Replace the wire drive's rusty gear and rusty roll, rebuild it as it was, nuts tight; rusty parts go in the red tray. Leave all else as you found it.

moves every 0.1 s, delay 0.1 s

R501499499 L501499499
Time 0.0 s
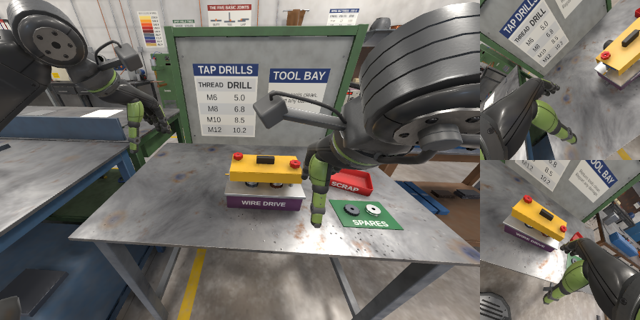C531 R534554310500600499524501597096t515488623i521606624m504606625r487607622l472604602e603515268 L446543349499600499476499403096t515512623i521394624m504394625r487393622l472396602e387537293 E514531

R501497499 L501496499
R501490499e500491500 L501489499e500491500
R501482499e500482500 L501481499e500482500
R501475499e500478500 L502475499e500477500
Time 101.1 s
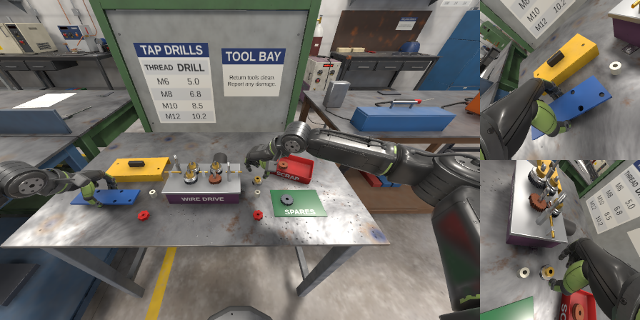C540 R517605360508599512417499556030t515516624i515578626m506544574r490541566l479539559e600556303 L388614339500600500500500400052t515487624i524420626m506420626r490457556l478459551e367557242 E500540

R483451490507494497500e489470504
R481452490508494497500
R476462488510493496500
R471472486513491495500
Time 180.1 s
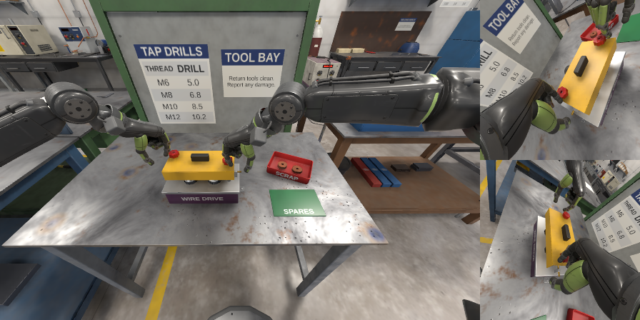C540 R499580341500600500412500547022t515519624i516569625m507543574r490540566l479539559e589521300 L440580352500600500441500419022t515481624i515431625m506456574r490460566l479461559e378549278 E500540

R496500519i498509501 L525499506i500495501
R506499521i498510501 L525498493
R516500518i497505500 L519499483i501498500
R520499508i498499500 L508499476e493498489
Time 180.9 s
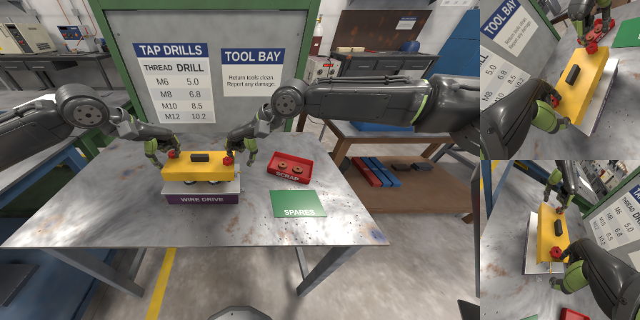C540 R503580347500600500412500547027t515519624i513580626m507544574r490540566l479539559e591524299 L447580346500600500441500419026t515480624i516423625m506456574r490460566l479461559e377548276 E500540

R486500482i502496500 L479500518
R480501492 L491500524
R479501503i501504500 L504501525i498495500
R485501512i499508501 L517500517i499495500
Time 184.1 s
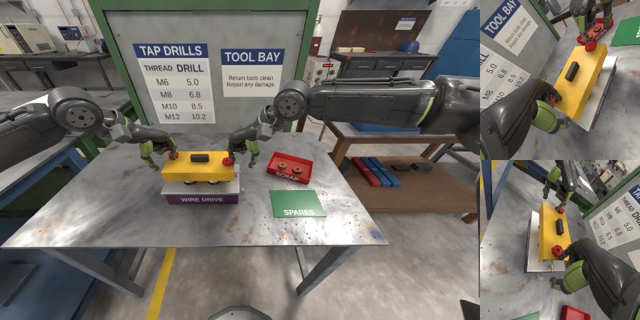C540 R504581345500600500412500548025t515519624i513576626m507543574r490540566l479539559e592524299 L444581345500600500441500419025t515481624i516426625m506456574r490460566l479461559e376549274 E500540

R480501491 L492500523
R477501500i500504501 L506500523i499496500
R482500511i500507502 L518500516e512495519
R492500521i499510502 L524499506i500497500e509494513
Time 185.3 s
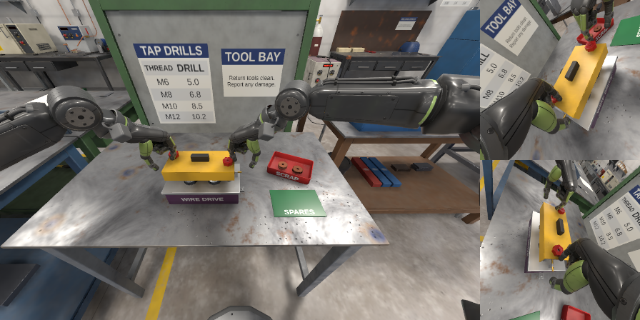C540 R504580345500600500412500547025t515519624i514575625m507543574r490540566l479539559e593524299 L444581345500600500441500419024t515481624i516427626m506456574r490460566l479461559e376549275 E500540

R479500492i501500500 L494499522
R477500503 L508499522i499498500
R483499513i500504500e480499509 L518499516
R493499521i499507501 L524499506i500498500
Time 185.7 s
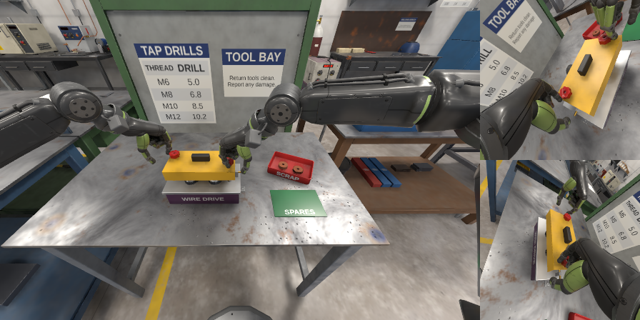C540 R497581340500600500412500547021t515519624i516568625m507543574r490540566l479539559e588522301 L441581354500600500441500419024t515481624i515428625m506456574r490460566l479461559e379549279 E500540

R505499523i498506500 L525499493i500497500e506494508
R517499520i498504500 L520499482
R523498508i499501500 L509498476i501502500
R523498495i500499500 L495498475
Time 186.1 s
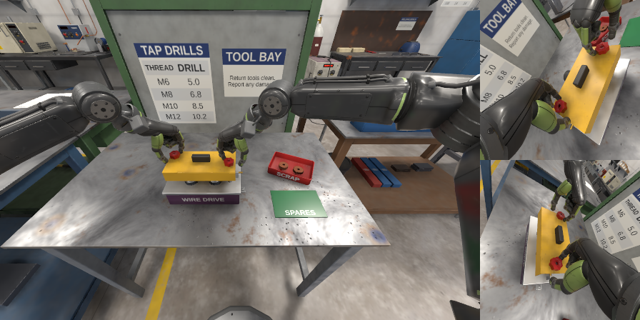C540 R497581349500600500412500547025t515519624i515577625m507544574r490540566l479539559e586524302 L450582352500600500441500419026t515481624i514423626m506456574r490460566l479461559e381548281 E500540

R516499485i500498500 L484498481
R508500478i500497500 L476499492i500503500
R497500477 L476500506
R485500481i501499500e492490499 L481500518i498501499
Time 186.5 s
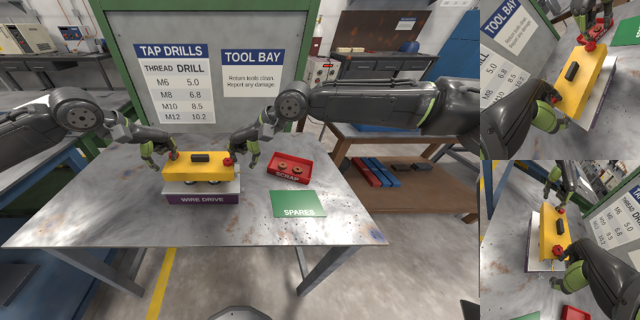C540 R504581345500600500412500547024t515519624i514574625m507543574r490540566l479539559e593524299 L444581345500600500441500419025t515481624i517426626m506456574r490460566l479461559e376549275 E500540

R479500492e483491504 L494500523
R478500503i500502500 L507500523i499498500
R483499513i500506501 L518499515
R493499520i499506501 L524499505i500498501e509494513
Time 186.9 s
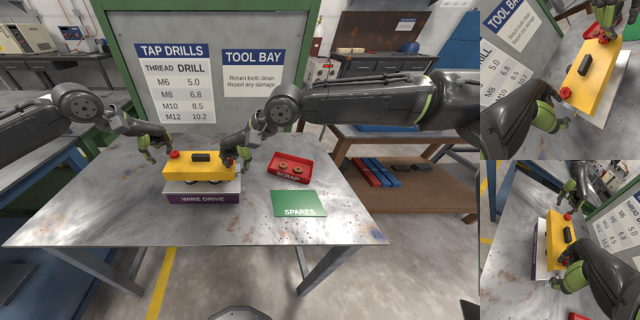C540 R497581341500600500412500547022t515519624i516570625m507543574r490540566l479539559e588521300 L441581354500600500441500419024t515481624i515428625m506456574r490460566l479461559e379549279 E500540

R499498521i498509501 L522498499i500499500
R500498515i498510501 L515498499
R498499505i498504500 L507499502
R498499500i499499500
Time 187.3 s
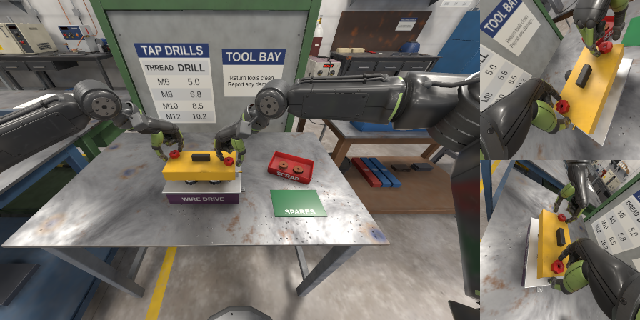C540 R494581347500600500412500547025t515519624i515577626m507544574r490540566l479539559e584524303 L448581356500600500441500419025t515481624i515425625m506456574r490460566l479461559e382547283 E500540

Ri500497500
hold
hold
R502499499500505500500 L502499499500508500500t500495500i500505500
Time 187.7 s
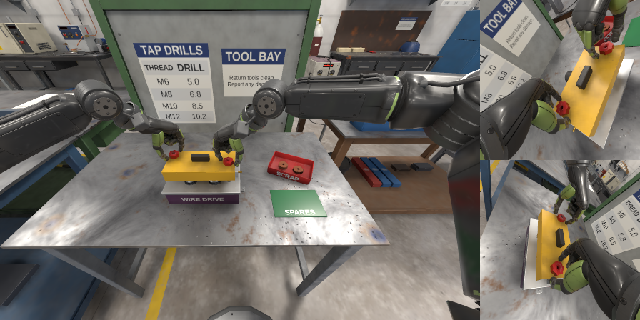C540 R493581347500600500412500547025t515519624i515575626m507544574r490540566l479539559e583523304 L449581356500600500441500419025t515481624i515426625m506456574r490460566l479461559e382547283 E500540

R501499499500510500500t500504500i500494499 L502499499500514500500
R500499498501511500500e495484494 L501498499501510500500t500495500i500505500
R500499498501510500500t500504500i500494500 Lt500495500i500505500m500500501
R501498499500507500500t500504500i500496500 Li500505500
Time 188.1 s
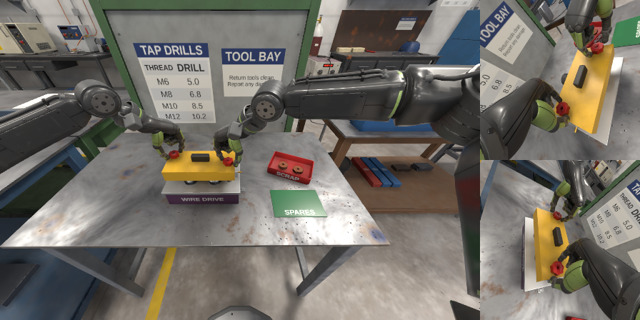C540 R493581347500600500418500557020t515522624i515571625m507543574r490540566l479539559e582519302 L449581356500600500431500428018t515476625i515430625m506456574r490460566l479461559e383548284 E500540

Rt500504500i500496500 Lt500499500i500501500
Rt500504500i500501500 Lt501483495i503518495m500500498r500500499l500499499
Rt500504500i500501500 Lt504467487i506534486m500500497r500500497l500500498
Rt500507498i501491498 Lt505456478i508543477m500500497l501500497
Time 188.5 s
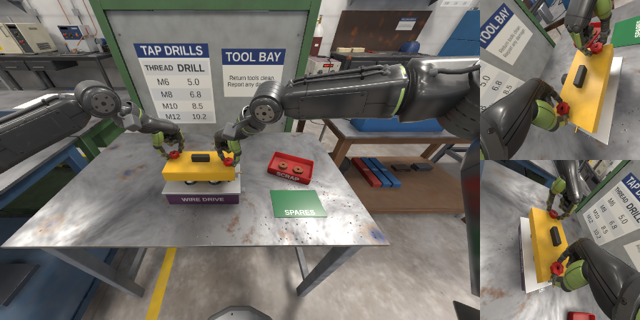C540 R493581347500600500421500562015t515526624i515569626m507544574r490540566l479539559e581517301 L449581356500600501431501428015t515473624i515432625m507456573r490460565l479461559e383548284 E500540

Rt502524492i504473491m500500498r500501498l500500498 Lm500500497r500500497l501500497
Rt504539482i507460481m500500497r500500497 Lt504460481i507540480m500500497r500500497
Rt505542478i508457476m500500497l501500497 Lt505457478i508543477m500500497r500500497l500500498
R501499498t505543478i508457476m500500497r500500497 Lm500500497r500500497l500500498
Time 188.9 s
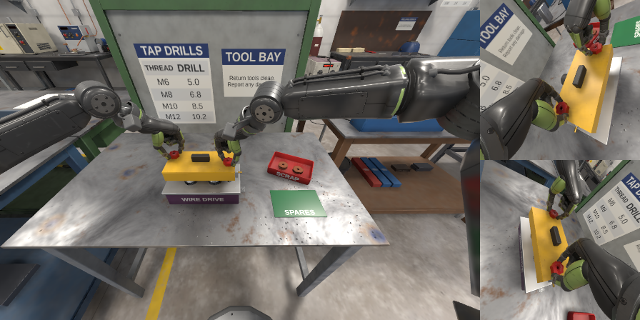C540 R493581348500600500422500562011t516529624i515567625m507544571r490540564l478540558e581517301 L449582356500600500431500428012t516472624i516433625m507456569r490460561l479461556e382548284 E500540

Rm500500497r500500497l501501498 Lm500500497r500500497l500500498
R501499499500501501500m500500497l500500498 L500499500500501500500m500500497l500499498
R500499499500507501500t505541478m500500497r500500497l500500498 L500499500500507500500m500500497r500499498l500499498
R500499499500514500500 L500499500500514500500
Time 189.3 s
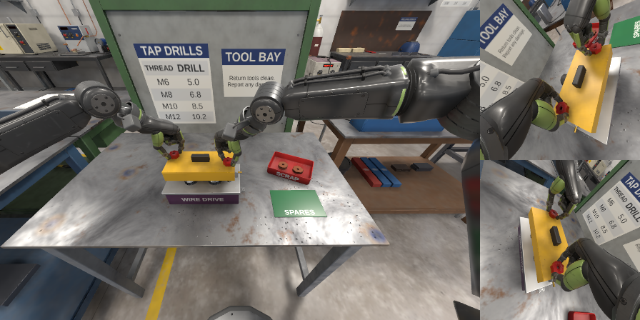C540 R493581348499600500423499564011t516530624i515567625m507544568r491540561l479540555e581517301 L449582356500600500429500429012t516471624i515433625m507456566r490460558l479460553e382548284 E500540

R500499499500518500500m500500497r500501497l500501498e484478490 L500499500500517500500m500499498r499499498l500499499
R500499500500518500500 L500499500500518501500
R501499500500518500500 L501499500500518501500
R502499500500518500500t511541479m500501498r499501499l500501498 L501499500500517500500t501460479i509544476m500500499r500498499l500499499
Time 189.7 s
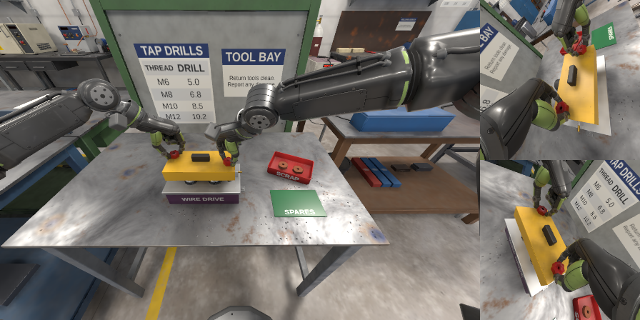C540 R493581347499600500442500581010t510530623i516567625m507544565r491541558l479541553e575509298 L449582356500600500414500449011t520469624i515433625m507455563r490459557l478459552e384550287 E500540

R502499501500514500500 L501498501501513500500
R502499501500509499500t515541479r499501499 L501498500501509500500t498461480
R503499501500507499500e496499500 L501498500500506500500
R503499501500507500500t518542478i507458477r500501499 L501498500500506500500
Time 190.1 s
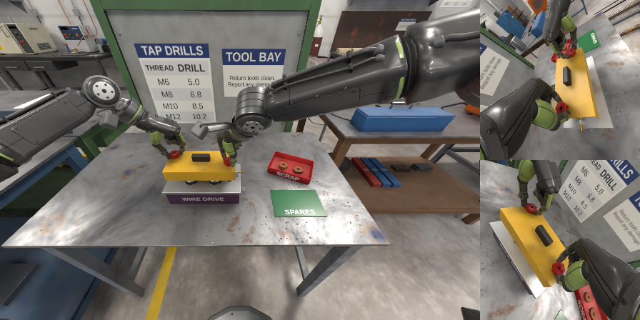C540 R493581347500600500457500590010t507530623i517566625m507545563r490542557l478542551e570505296 L449582356501600500406501465010t521469623i515433625m507455563r490457556l478458551e386551289 E500540

R503499500500507500500e498501502 L501498500500506501500
R503499500500506500500 L501498500500506501500
R503499500500506500500e497501502 L501499500500506500500t496461480
R503499500500507499500t518542477i507458478r500501500 L501499500500506500500
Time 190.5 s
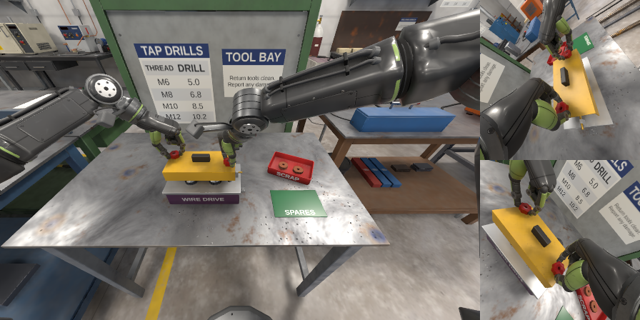C540 R493581347499600500465500594010t508530623i517566625m507545563r490542556l478542551e569505296 L449582356500600500404500473010t521469623i515433625m507455563r490457556l478458551e388551291 E500540

R503499500500507499500e496502502 L501498500500506500500
R503499500500507500500 L501498501501506500500
R501499499500498500500t518542477e500499499 L501499499500498500500
R501499499500495500500e500498499 Lt495461480i508544475
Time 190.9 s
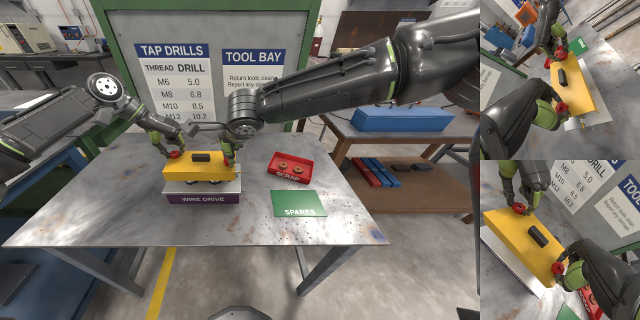C540 R493581347500600500472499596010t509530623i517567625m507545563r490543556l478542551e568506297 L449582356501600500402501480010t520469623i515433625m507455563r490457556l478458551e389552292 E500540

Rt519542477i508458478
hold
hold
Rt509524492i503477492 L502499501501507501500
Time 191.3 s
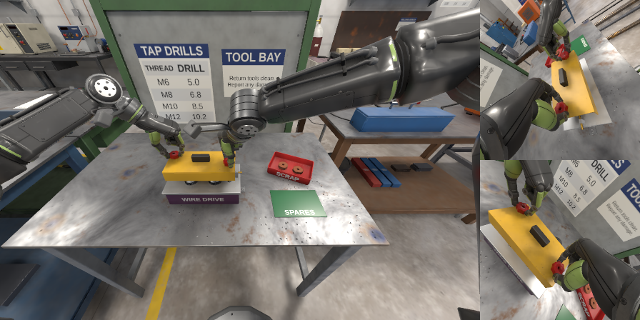C540 R493581347500600500468500595011t512530624i515567625m507545563r490543556l478542551e568505296 L449582355501600499403501476010t518469623i516433625m507455563r490457556l478458551e388552291 E500540

Rt498500500i501500500 L502499501501514501500
Rt498498500i501502500 L502499501500517500500
R501498499t499497499i501504500 L502499501500518500500
R502492499t501487499i500510500m500499503r500499502l500499501e504503502 L502499501500518500500
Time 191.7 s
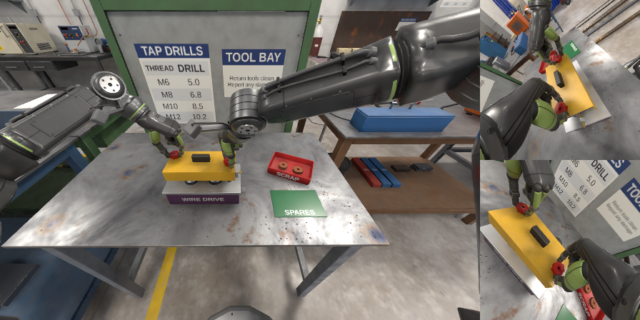C540 R493581347500600500468500595015t510527624i516569625m507545563r490543556l478542551e569505296 L449582356500600499400500495010t517469624i516434625m507455563r490457556l478458551e391552294 E500540

R504484498t502494500i499504500m500499505r500500503e511505502 L502499501500518500500
R511476492500499500500t503489501i499510500m500500506r500498506l501498505 L503499501501518500500
R517472487500497500500t503493501m500500506r500499504l501499504 L503499500501517500500
R499503500500500500500t503492500m499500506r500500503 L501499499500498500500
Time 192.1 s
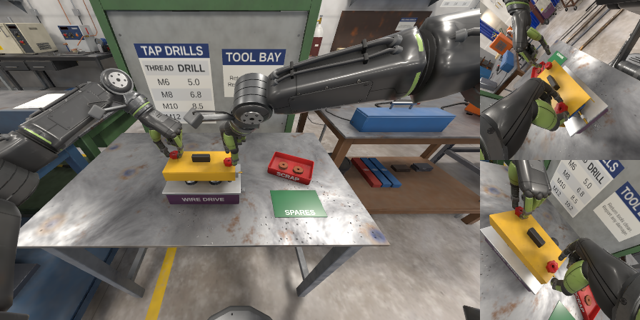C540 R496573345500600500467500594029t513517624i515579625m507544569r490542561l479540554e573506295 L449582355500600499402501521010t519469624i516434625m507455563r490457556l478458551e396552299 E500540

Rt502495500i500503500r500500502l500500502
Rr500500502
Rm500500501r500500502l500500502
Rr500500502l500500502
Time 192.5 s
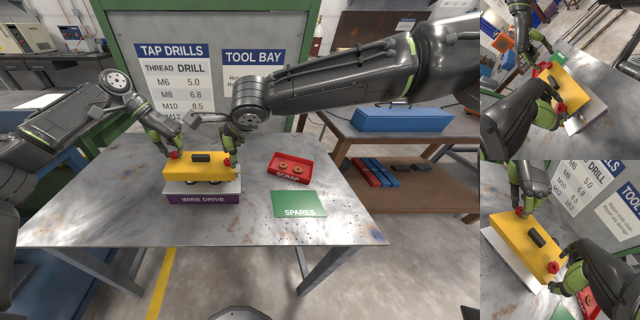C540 R494576346500600500468500595038t515510624i515583625m506544574r490542563l478539557e573507296 L448582355501600499401501516009t517469623i517434624m507455563r490457556l478458551e396553298 E500540

L502499499500500500500
Rr500499501l500500502
hold
R501499499r500499501
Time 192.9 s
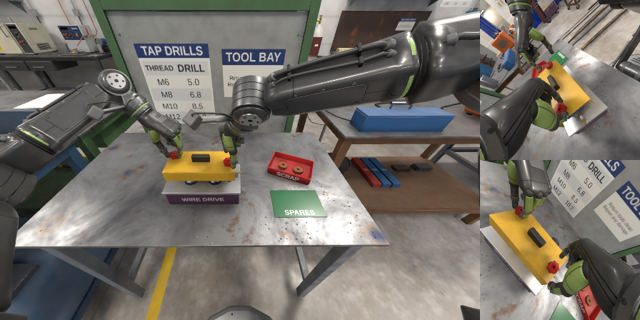C540 R494576346500600500468500595038t515510624i515583625m506544574r490541565l478539559e573507296 L448582355501600499401501515009t517469623i516434624m507455563r490457556l478458551e395553298 E500540

L501499499500500500500
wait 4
R502490498t500505500i500495500 Lt499479492i503524491
R506480496t500516499i501485499m500500497r500500497l501500498 Lt501500500i500501500
R517474488500497500500t500506500i500494500m501500500r500500499l501500500 Lt500502500i500498500
